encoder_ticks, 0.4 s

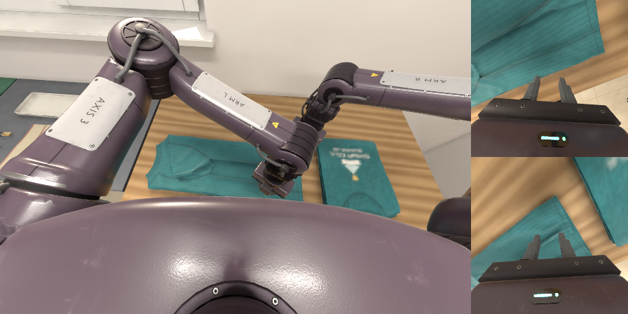R joints 100 50 -115 111 -71 0 4, 435 -220 127, 0 0 -100, -58 -82 0, 37. L joints 96 -10 -106 107 -72 1 172, 263 -98 128, -1 0 -100, -57 -82 1, 38. Torso joints 754. Base. Camera 119 5 663, 43 2 -90, 4 -100 0
3190,2619,737,3310,1235,2046,2098,37,3140,1932,843,3268,1229,2058,4002,38,754,0,0,2048

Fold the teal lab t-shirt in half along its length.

3189,2618,736,3307,1236,2047,2096,37,3140,1932,843,3266,1229,2058,4000,38,754,-26,-80,2156
